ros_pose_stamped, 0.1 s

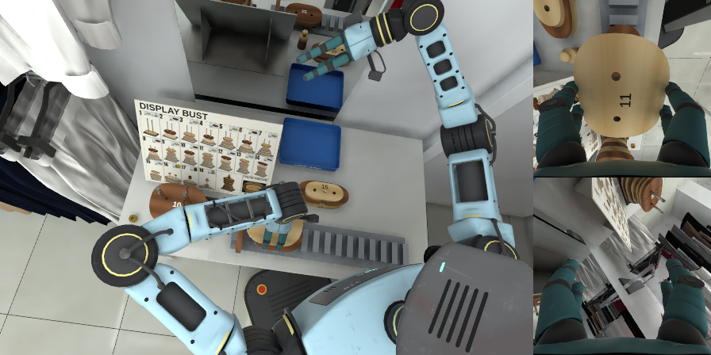R 585 -85 474, 23 74 -64, -52 65 56, 112, tips 19 -66 131, 19 66 131, -19 66 131, -19 -66 131. L 315 80 203, 0 1 -100, -88 47 0, 111, tips 18 63 131, 19 -64 131, -19 -64 131, -19 63 131. Base. Camera 203 226 1006, 28 -20 -94, -35 -93 9
right_pose: {position: {x: 0.5849, y: -0.0847, z: 0.4745}, orientation: {x: -0.204, y: 0.881, z: 0.367, w: 0.217}}
right_gripper: {position: 0.1117}
right_thumb: {thumb_x: 0.0186, thumb_y: -0.0659, thumb_z: 0.1311}
right_index: {index_x: 0.0186, index_y: 0.0658, index_z: 0.1312}
right_middle: {middle_x: -0.0186, middle_y: 0.0659, middle_z: 0.1311}
right_ring: {ring_x: -0.0186, ring_y: -0.0659, ring_z: 0.1311}
left_pose: {position: {x: 0.3150, y: 0.0801, z: 0.2029}, orientation: {x: -0.513, y: 0.858, z: 0.002, w: 0.002}}
left_gripper: {position: 0.1111}
left_thumb: {thumb_x: 0.0184, thumb_y: 0.0629, thumb_z: 0.1311}
left_index: {index_x: 0.0186, index_y: -0.0644, index_z: 0.1310}
left_middle: {middle_x: -0.0186, middle_y: -0.0643, middle_z: 0.1310}
left_ring: {ring_x: -0.0186, ring_y: 0.0633, ring_z: 0.1315}
base: {forward: 0.0000, left: 0.0000, turn_left: 0.000}

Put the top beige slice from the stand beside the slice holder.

right_pose: {position: {x: 0.5847, y: -0.0849, z: 0.4748}, orientation: {x: -0.204, y: 0.881, z: 0.367, w: 0.217}}
right_thumb: {thumb_x: 0.0186, thumb_y: -0.0658, thumb_z: 0.1312}
right_index: {index_x: 0.0186, index_y: 0.0657, index_z: 0.1312}
right_middle: {middle_x: -0.0186, middle_y: 0.0657, middle_z: 0.1312}
right_ring: {ring_x: -0.0186, ring_y: -0.0657, ring_z: 0.1312}
left_pose: {position: {x: 0.3041, y: 0.0649, z: 0.1425}, orientation: {x: -0.512, y: 0.859, z: -0.002, w: 0.000}}
left_gripper: {position: 0.0961}
left_thumb: {thumb_x: 0.0184, thumb_y: 0.0377, thumb_z: 0.1351}
left_index: {index_x: 0.0186, index_y: -0.0246, index_z: 0.1350}
left_middle: {middle_x: -0.0186, middle_y: -0.0235, middle_z: 0.1349}
left_ring: {ring_x: -0.0186, ring_y: 0.0248, ring_z: 0.1358}
base: {forward: -0.0002, left: -0.0001, turn_left: 0.000}
